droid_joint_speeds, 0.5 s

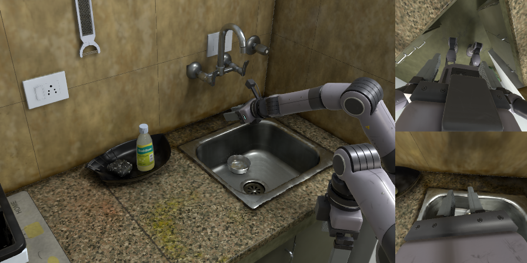R joints 145 10 147 89 119 2 -115, 568 -580 986, 68 -52 -52, -54 -83 13, 32. L joints 145 21 -99 88 -39 103 -111, 326 86 1105, 0 0 -100, 0 -100 0, 94. Torso joints 221. Camera 519 683 1745, 11 -83 -55, -99 -14 2

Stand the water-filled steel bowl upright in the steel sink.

[-0.41, -0.20, -0.39, 0.02, -1.10, 0.59, 1.16, 0.69, 0.00, 0.00, 0.00, 0.00, 0.00, 0.00, 0.00, 0.00, 0.001]
